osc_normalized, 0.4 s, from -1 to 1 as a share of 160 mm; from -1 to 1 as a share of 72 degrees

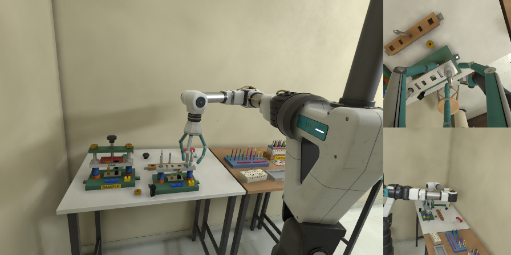R 342 -366 115, 0 0 -100, -77 64 0, 66, tips 0 -40 199, 34 20 199, -34 20 199. Base. Camera 321 417 515, 3 -96 -28, -99 -7 10

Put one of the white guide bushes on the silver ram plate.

[0.002, -0.004, -0.076, 0.000, 0.000, 0.000, 0.24, 0.000, 0.000, 0.000, 0.000, 0.000, 0.000, 0.000, 0.000, 0.000, 0.000, 0.000, 0.000]
